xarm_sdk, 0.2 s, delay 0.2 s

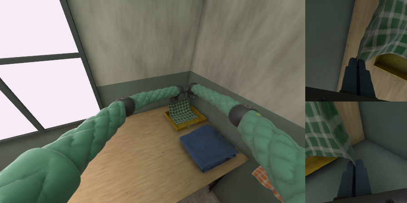R 1186 -233 178, 56 -1 -83, 75 44 50, 2. L 1073 -41 179, 43 25 -87, -75 -44 -50, 2. Base. Head 8 35. Camera 159 9 820, 80 11 -58, 14 -99 0
right.set_servo_cartesian([1185.9, -233.1, 177.9, 148.9, 14.7, 111.9])
right.set_gripper_position(15)
left.set_servo_cartesian([1073.1, -41.3, 179.1, -149.9, -0.1, -59.7])
left.set_gripper_position(15)
base.move(0.0, 0.0, 0.0)
head.move(7.9, 35.0)

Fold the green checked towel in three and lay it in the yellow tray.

right.set_servo_cartesian([1185.3, -235.9, 156.7, 149.9, 14.8, 112.2])
right.set_gripper_position(0)
left.set_servo_cartesian([1071.9, -44.1, 157.1, -150.5, -0.2, -59.7])
left.set_gripper_position(0)
base.move(0.0, 0.1, 0.0)
